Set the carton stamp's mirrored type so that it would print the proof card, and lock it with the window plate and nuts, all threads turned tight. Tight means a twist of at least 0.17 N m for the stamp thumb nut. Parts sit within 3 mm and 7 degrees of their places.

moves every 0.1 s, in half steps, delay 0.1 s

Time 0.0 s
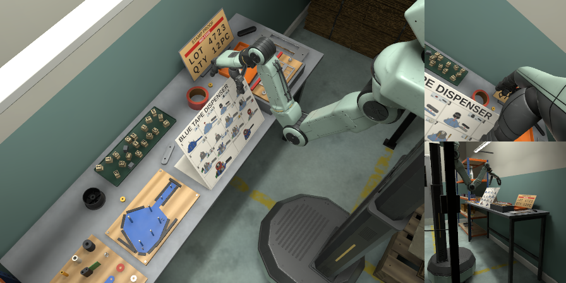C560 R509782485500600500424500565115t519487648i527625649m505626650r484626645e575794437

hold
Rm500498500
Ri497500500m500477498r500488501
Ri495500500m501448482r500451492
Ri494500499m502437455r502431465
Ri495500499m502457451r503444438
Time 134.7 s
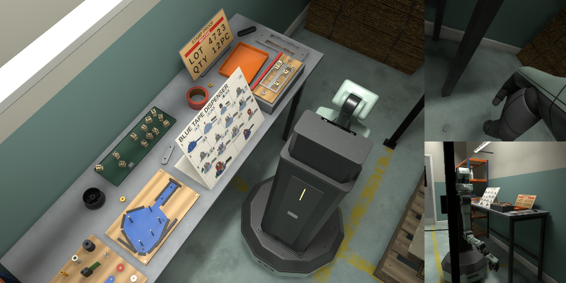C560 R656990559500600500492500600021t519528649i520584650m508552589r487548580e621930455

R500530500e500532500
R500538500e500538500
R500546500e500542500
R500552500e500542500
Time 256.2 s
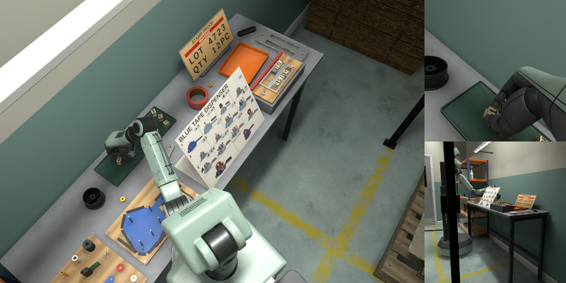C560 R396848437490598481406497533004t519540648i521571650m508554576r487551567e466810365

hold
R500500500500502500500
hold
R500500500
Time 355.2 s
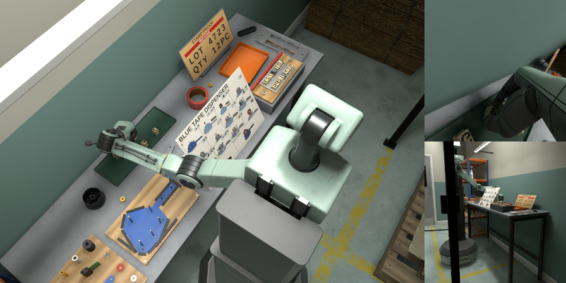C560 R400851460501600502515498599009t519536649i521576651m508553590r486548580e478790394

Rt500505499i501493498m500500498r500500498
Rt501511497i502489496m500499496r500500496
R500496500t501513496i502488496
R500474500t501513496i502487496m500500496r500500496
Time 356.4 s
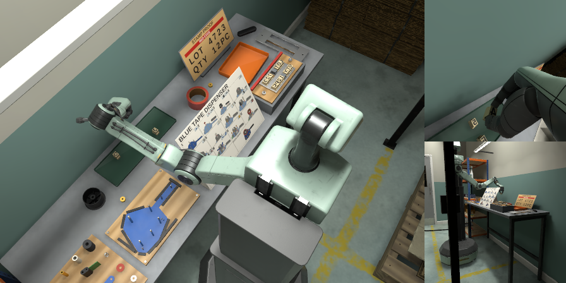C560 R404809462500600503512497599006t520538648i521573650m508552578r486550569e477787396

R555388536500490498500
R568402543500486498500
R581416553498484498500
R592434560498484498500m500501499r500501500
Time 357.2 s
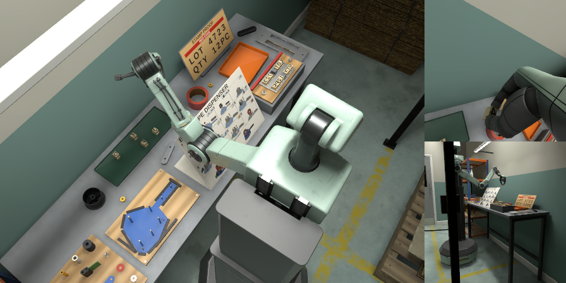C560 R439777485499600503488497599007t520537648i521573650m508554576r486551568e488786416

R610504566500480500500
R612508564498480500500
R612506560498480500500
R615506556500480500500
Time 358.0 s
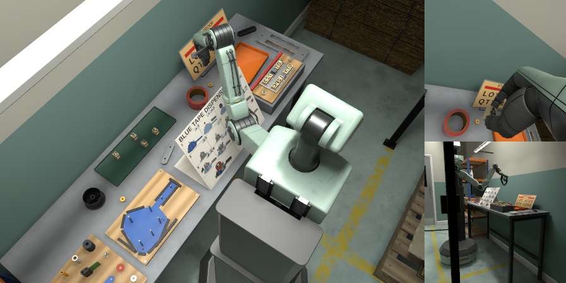C560 R486780511499600502459498591007t520537648i521573650m508554576r486551568e523792437

R620506547500480500500
R620506545500480500500
R620506543500480502500
R622508541500480502500
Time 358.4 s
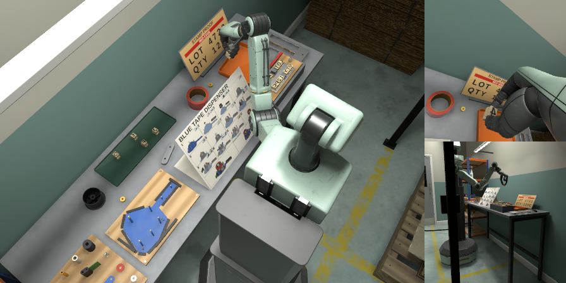C560 R516781523499600502443498582007t520537648i521573650m508554576r486551568e542790444

R620512541500480500500
R616526540500480500500
R613542536502482500500
R601564533502484500500
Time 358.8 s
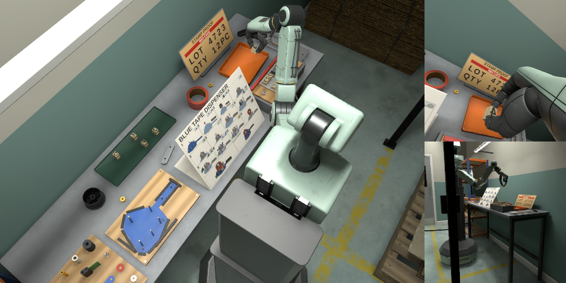C560 R542786532498600501431498572007t520537648i521573650m508554576r486551568e560785448

R586584527500486500500i502488497
R566602521500490498500
R545614515502492498500
R527618509
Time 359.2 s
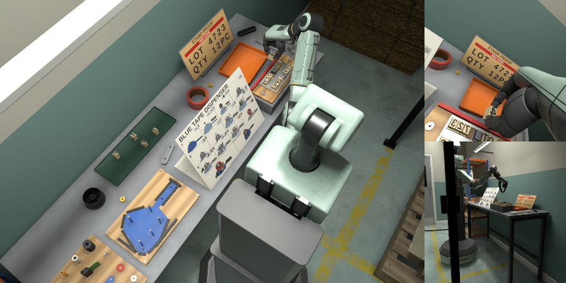C560 R560806538498600501424498565007t520538648i522573650m508554576r486551568e571785446

R514610505
R504588500
R500560500
R498530500
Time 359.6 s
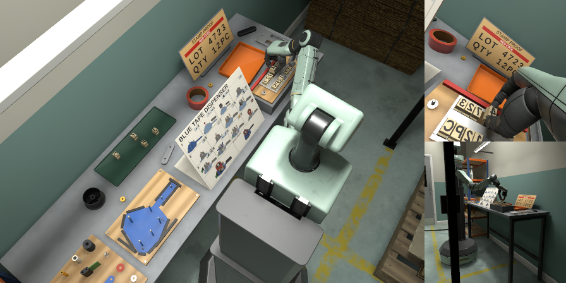C560 R563827539498600501423498564007t520538648i522573650m508554576r486551568e573791442

hold
R498500500
R498500500500498500500
hold
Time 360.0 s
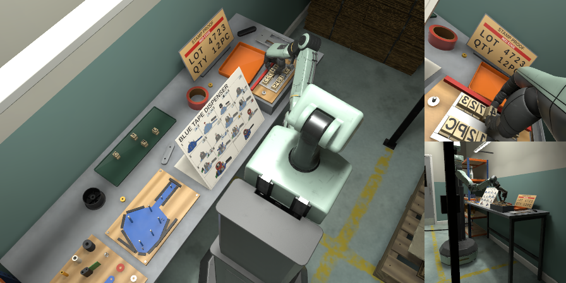C560 R562830539498600502423498564007t520538648i522573650m508554576r486551568e572793441

R500500500
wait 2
R500500496
R501500494
hold
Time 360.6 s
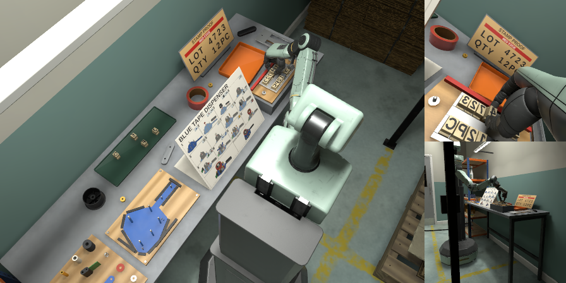C560 R562830539498600501423498563007t520538648i522573650m508554576r486551568e572793441

R500502500
R500506500
R500510500t502513496
R500510500
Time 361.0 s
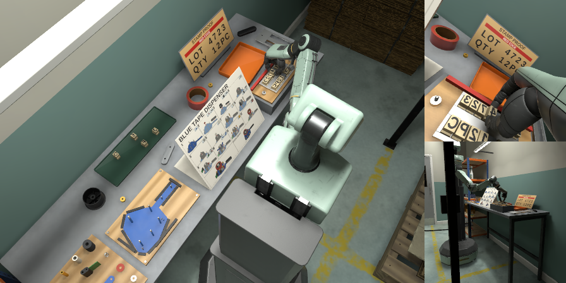C560 R562830538498600501423498563007t520538648i522573650m508554576r486551568e572793440

R500510500
R500508498
R500506498
hold
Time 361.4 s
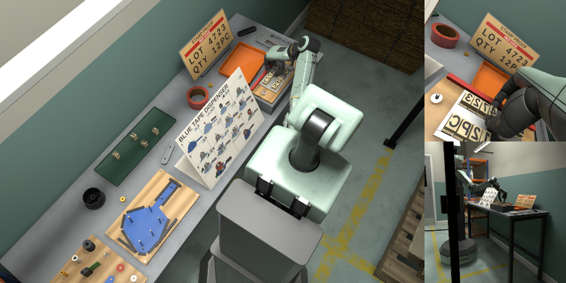C560 R562833538498600501423498563007t520538648i521574650m508554576r486551568e572794440

hold
Rt502509498i501490497
Rt500503499i500497499
Rt500499500i500501500
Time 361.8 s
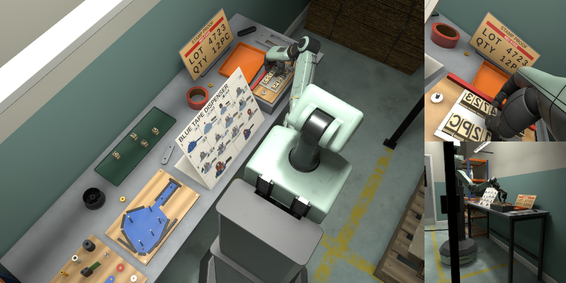C560 R562833538498600502423498563007t520538648i521574650m508554576r486551568e572794440

hold
hold
Rt500499500i500501500
Rt501497500i500503500
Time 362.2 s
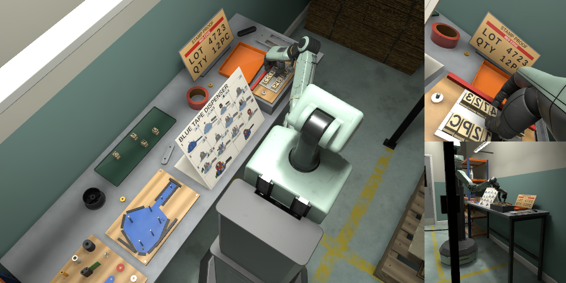C560 R562833538498600502423498563009t520536648i521576651m508554576r486551568e572794440

Rt501496500i500504500
Rt500498500m500499502r500499502
Ri499502500m500499506r500498505
hold
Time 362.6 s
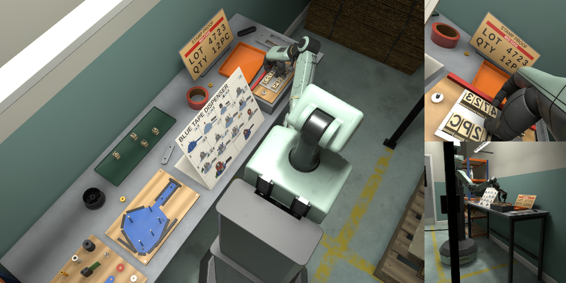C560 R562833538498600501423498563014t520533648i521578651m508554576r486551568e572794440

R500494502t500501500m500500502
R500486502m500500501
R500478500m500500502r500500502
R500474498r500499504
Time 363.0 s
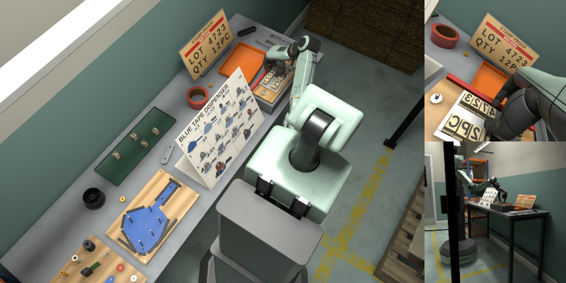C560 R562832538498600502423498563014t520534648i520580651m508553581r486549572e572794440

R500482500t499499500i500499499m500500503r500499505
Rr500499504
Rm500500503r500500503
hold
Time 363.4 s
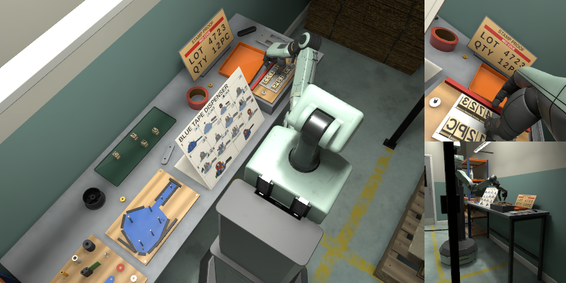C560 R562828538498600502423498563014t520534648i521579650m508553584r486548577e572793441

Rm499500503
R500490498e500492498
R500472498m500500503e500474498
R500458500e500460500
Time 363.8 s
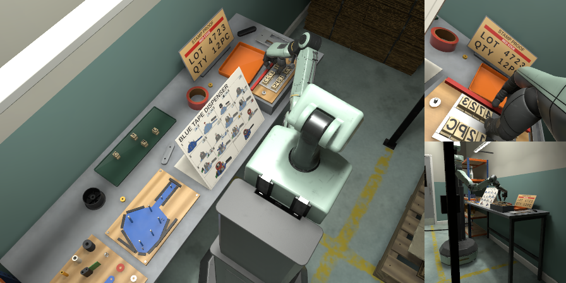C560 R562827538498600501423498563014t519533648i521579650m508553587r486548579e572792441

R500452500e500456502
R500452500e500458500
R500460500e500460500
R500476500e500468498
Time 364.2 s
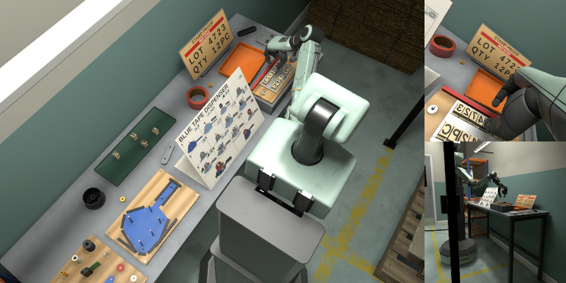C560 R562817538498600502423498563014t519533648i521579650m508553589r486548579e572783441

R500492500e500484498
hold
hold
hold
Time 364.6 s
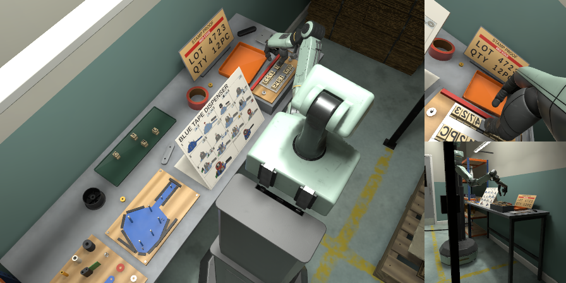C560 R562814538498600501423498563014t519533648i521579650m508553589r486548579e572779441

hold
B501500500
B507500500
B517500500
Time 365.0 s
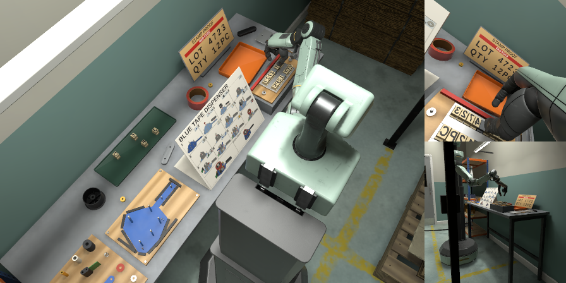C560 R563814538498600502423498563014t519533648i521579650m508553589r486548579e572779441

B526500500
B535500500
B543500500
B549500500
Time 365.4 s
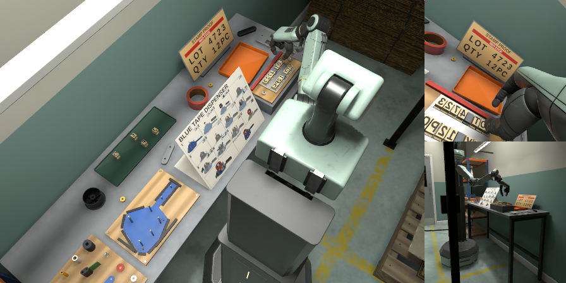C560 R570814549498600502423498563014t519533648i521579650m508553589r486548579e579779450

B553500500
B557500500
B559500500
B559500499
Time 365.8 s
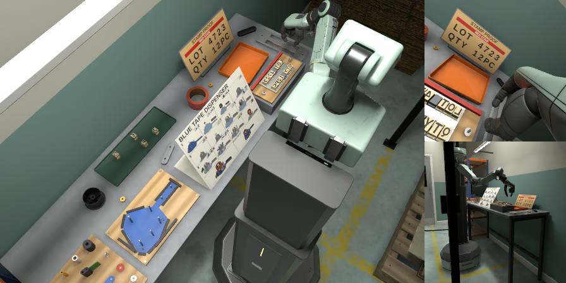C560 R584814569498600502423498563014t519533648i521579650m508553589r486548579e592779469

B558500499
B555500500
R500498498 B550500500
B543500499
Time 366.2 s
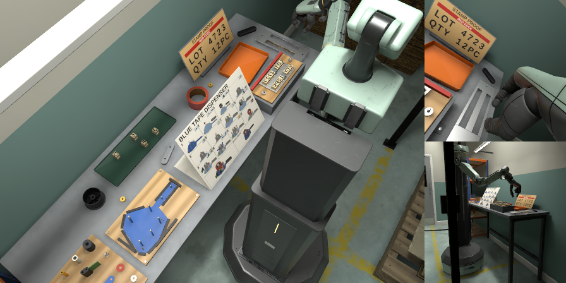C560 R599814590498600501423498563014t519533648i521579650m508553589r486548579e607779490

B536500499
B528500500
B518500500
B509500500
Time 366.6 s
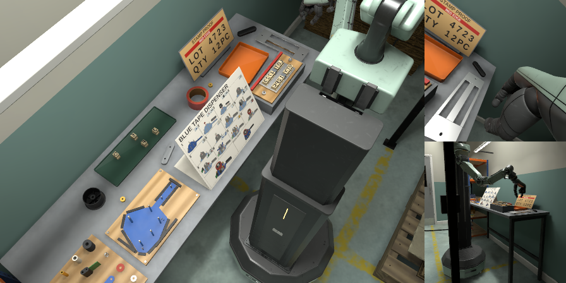C560 R608814602498600501423498564014t519533648i521579650m508553589r486548579e616779503

hold
hold
hold
hold
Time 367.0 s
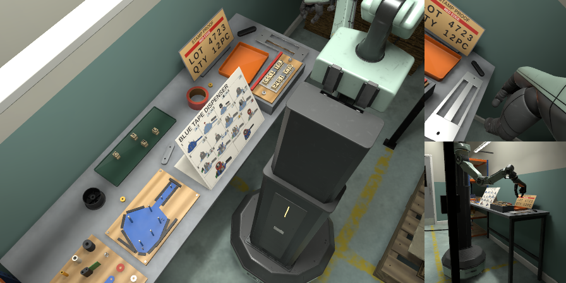C560 R608814602498600502423498564014t519533648i521579650m508553589r486548579e618779505

hold
hold
hold
R492508499500514500500
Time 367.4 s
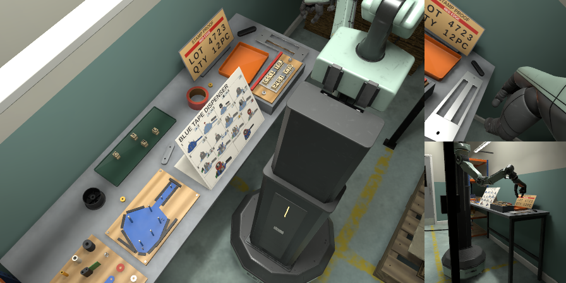C560 R608814603498600501423498564014t519533648i521579650m508553589r486548579e618779505

R482518500500530500500
R472528499500548500500
R464536500500560498500
R462540500500566498500
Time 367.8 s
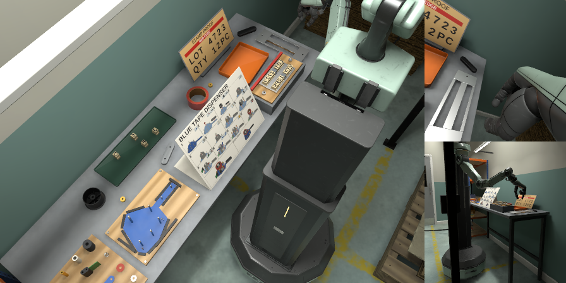C560 R604819602498600501444498582014t519533648i521579650m508553589r486548579e613786500

R462538500500566500500
R462538500500564500500
R464538500500564498500
R464536500500562498500
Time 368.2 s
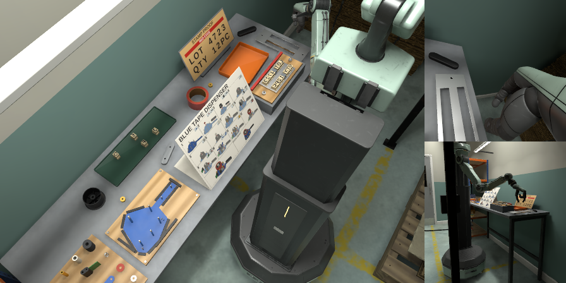C560 R596827602499600501490499600014t519533648i521579650m508553589r486548579e603795491

R464534500500560498500
R464538500498560498500
R466542500498558498500
R468544501500554498500
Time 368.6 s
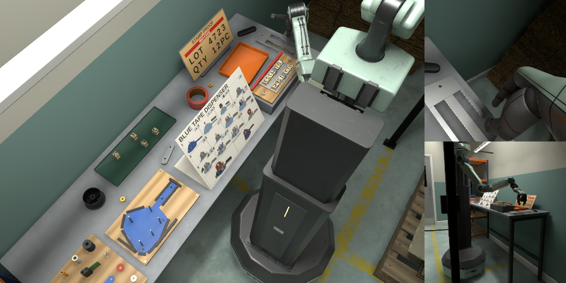C560 R588836602499600500536500593014t519533648i521579650m508553589r486548579e593797489

R478544502500540500500
R488540501500522500500
R496524500500510498500
hold
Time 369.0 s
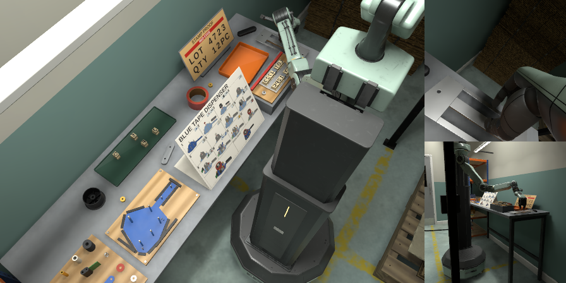C560 R584844603499600500558500582014t519533648i521579650m508553589r486548579e587794491

hold
hold
hold
Rt500495501i500507502m499500505
Rt500481503i501519503m498506527
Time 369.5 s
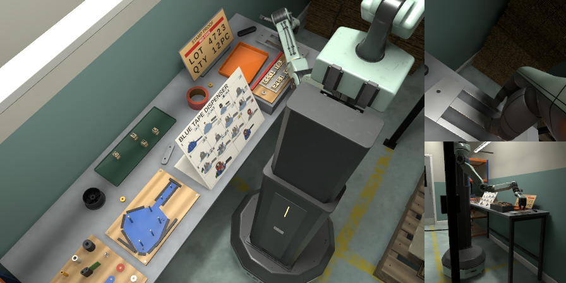C560 R584845603500600500559500581014t519533648i521579650m508553589r486548579e586794491

Rt500468502i504533501m498533551
Rt501466499i509535498m501560550
Rt500473496i506521497m502558528
Ri505511497m501539507
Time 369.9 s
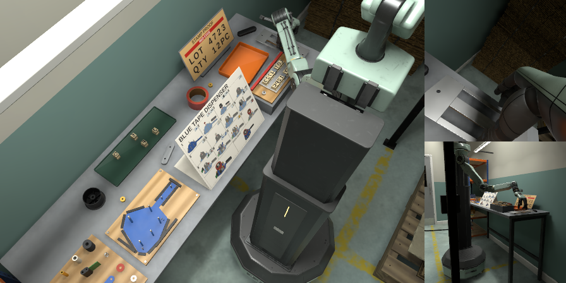C560 R584845602500600500559500581093t520497650i527620651m507598648r486548579e586794491

Rm501518500
hold
hold
hold
hold
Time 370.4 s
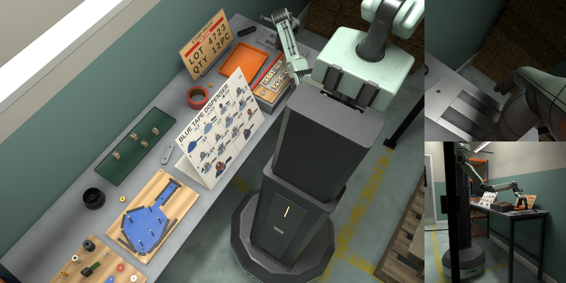C560 R584845603500600500559500581115t519487647i530621651m508625650r486548579e586794491

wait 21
R496508496t500505501i501502499m500498500
R491518491500498502500i501500499m500495500
R491522491t500508502m500497501
R493522491498498500500t500501500i500505498m500499500
R495522493t500501500i500506498m500499500
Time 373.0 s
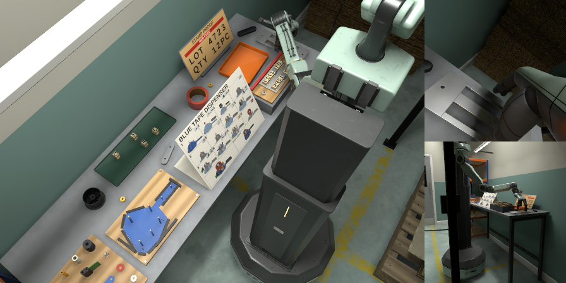C560 R583848601500600500558500581108t519492648i531617652m508622650r486548579e586795490

R498520498t500505501i500504499m500496500r500500499
R500514500t500498500i501504498m500499500r500500501
R502510500r500500501
R500506500i500503498
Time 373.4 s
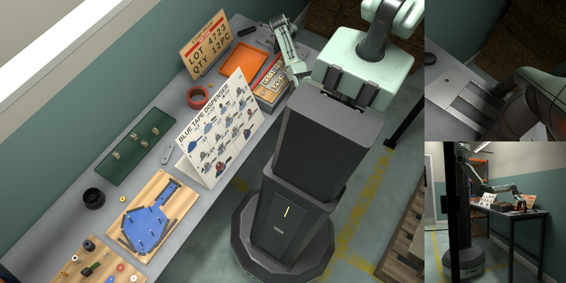C560 R582852600500600499558501582104t519496649i530618652m508619650r486548579e586796489

R500504500i500504498
Ri500504498
hold
Rt500502500i500506498m500498500
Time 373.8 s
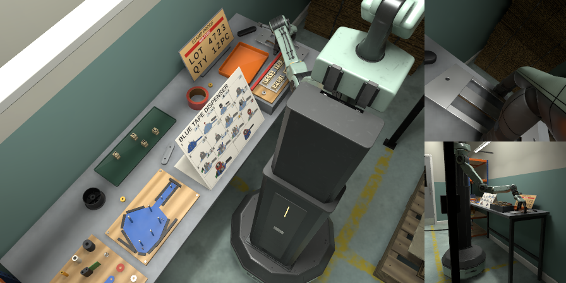C560 R582854600500600499558501582107t519491649i530616652m508620650r486548580e586796489

Rt500505500i501503498m500495500
R500500500t500508500i501500498m500492500
Rt500509500i501496498m500490500
Rt500504500i500508498m500495500
Rt500504500m500501500
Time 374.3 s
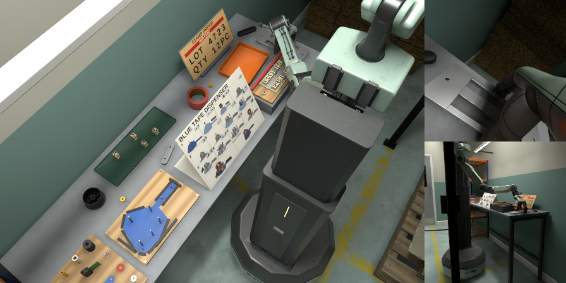C560 R582854600500600499558501582096t519499649i531614652m508614650r486548580e586796489

Ri500498499m500498500
Rt500510501i499488501m500494500r500500497
Rt501517501i499487501m500490500r500500496
Rt501518500i500491500m500489499
